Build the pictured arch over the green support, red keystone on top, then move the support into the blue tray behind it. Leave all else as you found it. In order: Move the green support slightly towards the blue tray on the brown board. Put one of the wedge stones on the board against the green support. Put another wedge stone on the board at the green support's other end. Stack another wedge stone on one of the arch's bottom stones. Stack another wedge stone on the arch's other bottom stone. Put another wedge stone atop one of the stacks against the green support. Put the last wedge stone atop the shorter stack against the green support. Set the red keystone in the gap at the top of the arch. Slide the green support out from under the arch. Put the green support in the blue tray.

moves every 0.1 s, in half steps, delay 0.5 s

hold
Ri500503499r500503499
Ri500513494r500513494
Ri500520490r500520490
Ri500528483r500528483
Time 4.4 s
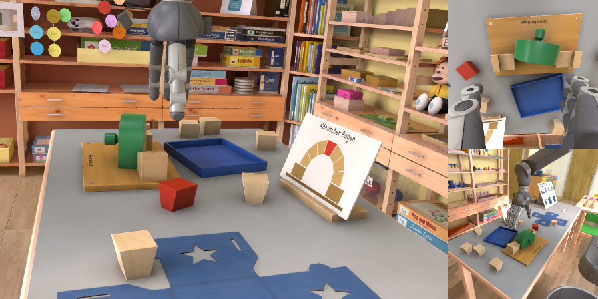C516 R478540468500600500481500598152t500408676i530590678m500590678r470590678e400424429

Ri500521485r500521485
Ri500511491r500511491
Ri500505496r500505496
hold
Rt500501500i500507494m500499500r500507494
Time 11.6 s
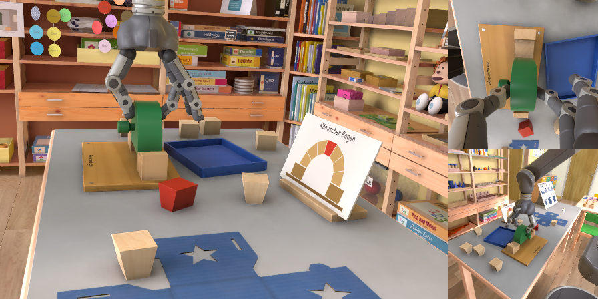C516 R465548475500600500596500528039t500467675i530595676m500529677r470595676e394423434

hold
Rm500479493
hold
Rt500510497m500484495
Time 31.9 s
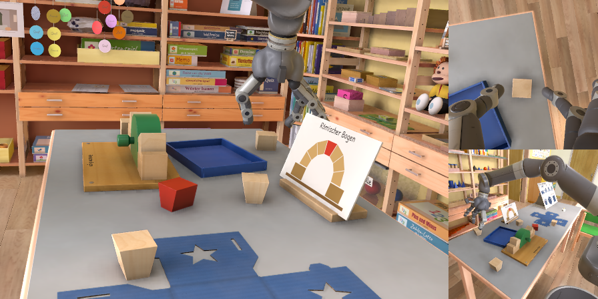C516 R530556517498595531600500506074t500450676i530625657m500547678r470624657e444468454

R500532500t500505500m500495500
R500522500t500505500m500495500
R500510500t500505500m500495500
Rt500505500m500495500
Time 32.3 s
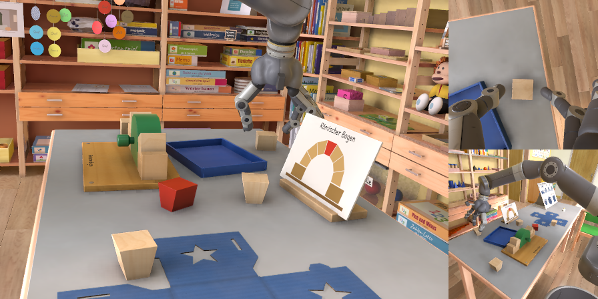C516 R530561517498595531600501505067t500453676i530625657m500544678r470624657e445469455

Rt500505500m500495500
Rt500505500m500495500
Rt500505500m500495500
Rt500505500m500495500
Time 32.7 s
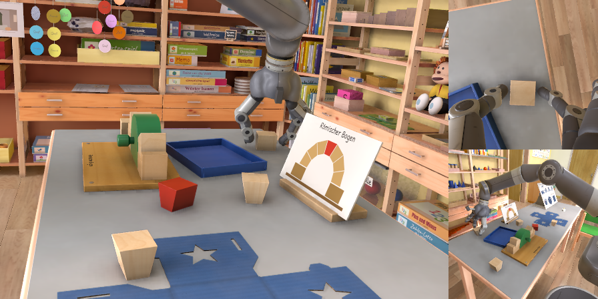C516 R530568517498595531600501505057t500458676i530625657m500539678r470624657e446472455

Rt500505500m500495500
Rt500504499i500499501m500493498r500500501
R499498499t500512497i500494505m500480494r500496504
R494482497t500520494i500493506m500469488r500493506
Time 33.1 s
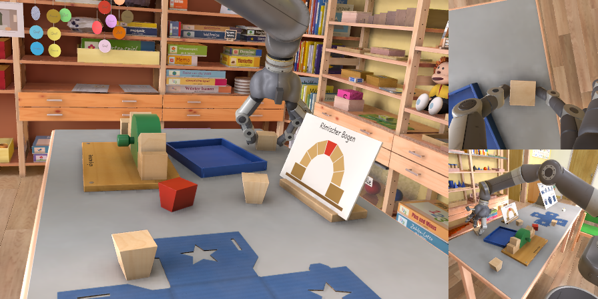C516 R530568517498595531600501505045t500464676i530625657m500533678r470624657e446472455

R484464493499500499500t500522493i500492506m500467487r500493506
R460452484493498499500t500523492i500492506m500466486r500492506
R436452477487496499500i500492506r500492506
R422456472477494498500i500492505r500492506
R416464469469492498500i500492505r500492505
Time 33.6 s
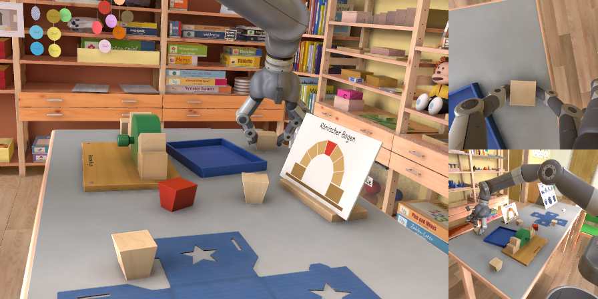C516 R529567517498595531600501505039t500467676i530622659m500529678r470623659e446472455

R415470470466492498500i500492505r500492505
R415472470465492499500i500492505r500493504
R415472470463492498500i500492505r500493504
R415474470465492496500i500492504r500494503
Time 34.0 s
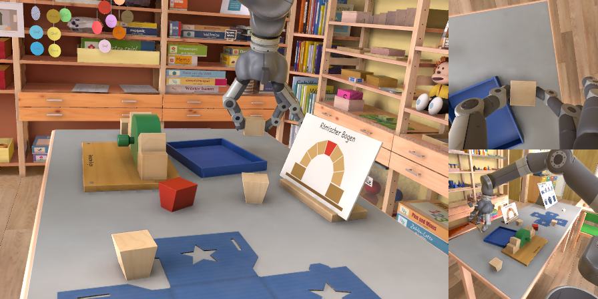C516 R519557513499597524600499507038t500468675i530612667m500529678r470613666e439459454

R415474470465492496500
R415474467463492495500r500496502
R415476470463490495500
R413476472465490493500i500498501r500496501
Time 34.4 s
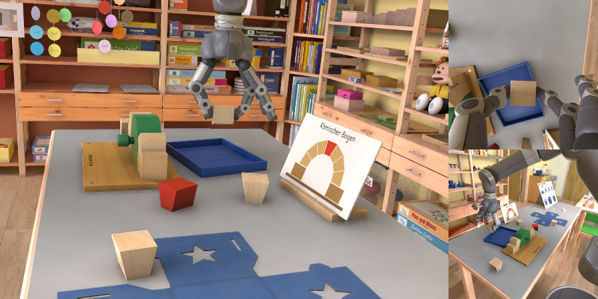C516 R500551506501600500599499513038t500468675i530602673m500529678r470604672e423445458

R415482470465492493500
R418490470467492493500
R440508478472494495500
R463522486479496496500
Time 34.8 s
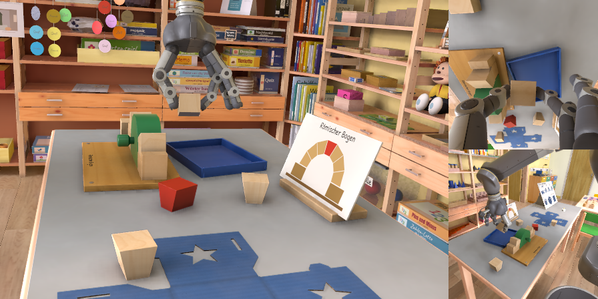C516 R481545498506597475598499520038t500468675i530596676m500529678r470598675e408436461

R483520495
hold
hold
hold
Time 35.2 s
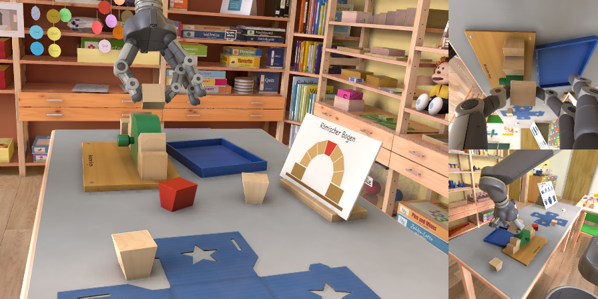C516 R463542492514587454596499527038t500468675i530594677m500529678r470595676e396431462

R499512501497500500500
R499522501
R499522501
R500514500
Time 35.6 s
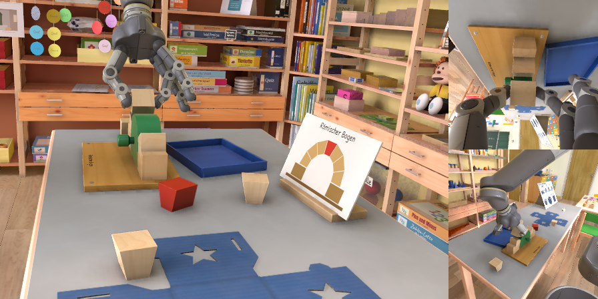C516 R460545490515584448596500528038t500468675i530594677m500529678r470595676e394432465

R500508500500502500500
hold
R500500500
hold
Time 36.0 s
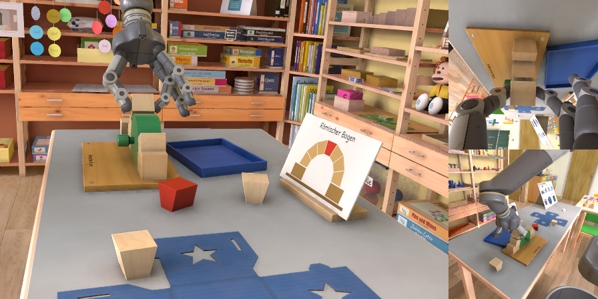C516 R460548491515583447596500528038t500468675i530594677m500529678r470595676e395433467

Rt500517495m500474491
R500502500t500506499m500491498
Rt500499500m500501500
Rt500498500m500502500
Rt500497500m500503500
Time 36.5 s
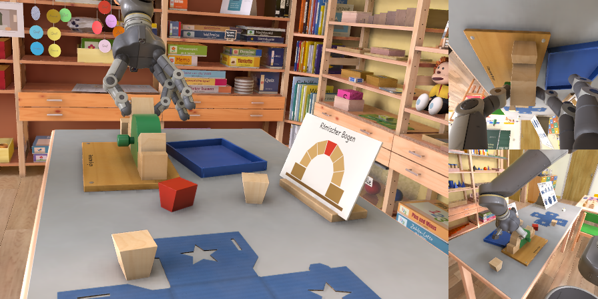C516 R460549491515583446596500527040t500467676i530594677m500530678r470595676e396434468

Rt500496500m500503500
Rt500487500i500515492m500512500r500513493
R499490499t500486500i500517491m500515500r500520489
R499478499i500517490m500512500
R500460500i500516489r500516489
R501442501i500513490r500511492
R500424500i500510492r500509493
R499416499
